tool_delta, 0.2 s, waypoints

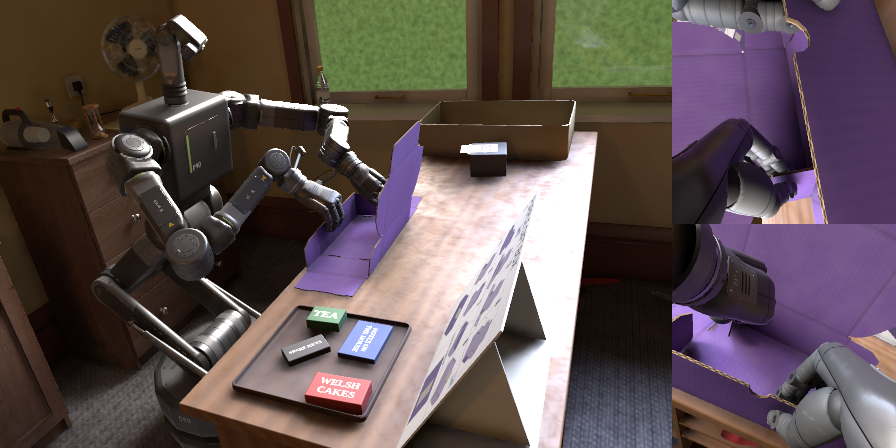R -73 612 1288, 18 96 20, 90 -8 -44, 0, tips 16 33 123, 20 45 123, 5 46 123, -12 47 121, -28 49 110. L 76 617 1350, 67 73 12, -17 0 99, 0, tips 14 -40 124, 22 -51 126, 5 -53 124, -12 -54 121, -27 -49 109. Base. Camera 1446, -5 43 90, 99 12 0

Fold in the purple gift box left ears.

R505478497498499508500t505531486i498482490m500491494r501496498l500500500 L511507490506501506500t506465480i497522489m500508495r500503499l499500500 B500501500
